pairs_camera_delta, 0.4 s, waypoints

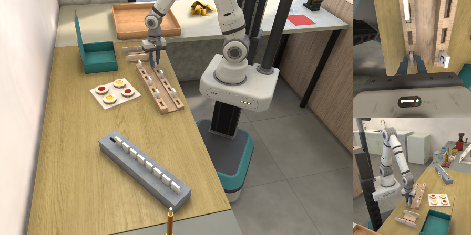R -113 -285 1428, -3 73 68, -92 24 -31, 23. Base. Camera 1612, 4 -73 -68

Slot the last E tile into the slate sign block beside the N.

position x=+0 y=+0 z=+0 rotation rx=-0.5 ry=-0.1 rz=+0.1 grip=-23 | base forward=+0 left=+0 turn_left=+0.0
